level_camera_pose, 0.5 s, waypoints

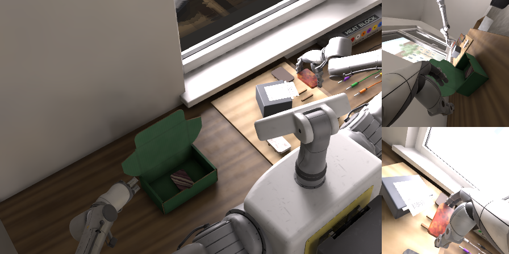R 325 1485 1507, 0 100 1, -57 0 82, 85, tips 10 1 134, 26 101 136, 7 102 135, -11 46 60. L -330 1440 978, -8 79 60, -70 39 -60, 55, tips 13 -15 134, 25 -87 136, 7 -86 135, -11 -44 71. Base. Camera 2383, -6 75 66, 100 8 0
R581871627500600501443500582085t500500500i500500500m500500500r500500500 L418860495492579560430539440055t500500500i500500500m500500500r500500500 B500500500

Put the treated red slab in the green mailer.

R561864610500600500427500568070t500516501i499491501m499493500 L417860494492579560430539440055m500499500
